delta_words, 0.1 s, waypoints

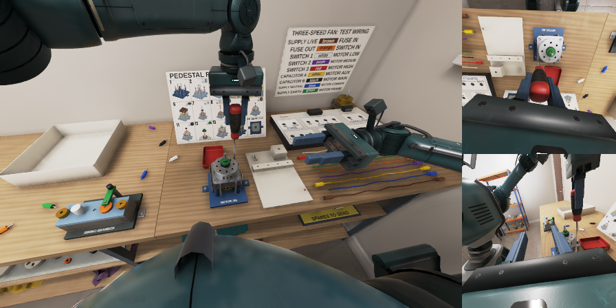R 163 233 247, -99 0 -16, -16 0 99, 48. L 11 221 349, 1 100 -1, -100 1 4, 29. Base. Head -10 45. Camera 473, 0 71 71, 100 0 0

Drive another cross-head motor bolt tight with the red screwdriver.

R left 1 away 1 tipaway 0 L down 4 cw 29 close 29 B500499500 E500500
